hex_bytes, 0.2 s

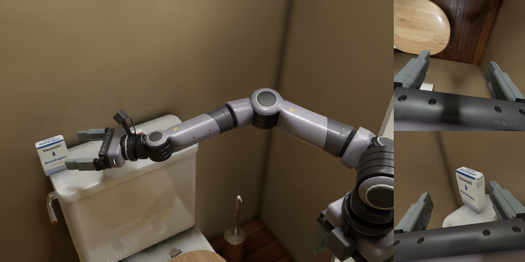R -298 734 775, -99 13 8, 8 0 100, 94. L 227 589 353, 0 100 0, 49 0 -87, 94. Camera 835, 0 65 76, 100 0 0

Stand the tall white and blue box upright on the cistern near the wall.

7E289A8B88008008006A3800800800800800800000
